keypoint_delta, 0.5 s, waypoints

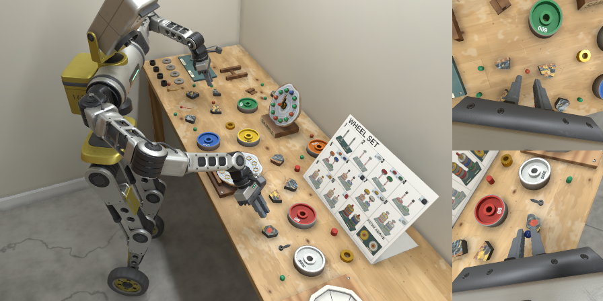R 147 1013 834, 51 80 -31, -52 0 -85, 14. L -55 968 1567, 30 96 -2, -7 0 -100, 25. Base. Camera 1088, 1 66 75, 100 -2 0

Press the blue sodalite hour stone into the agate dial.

R483475687496500499513500522 L408552635501501504497500505 B500500500
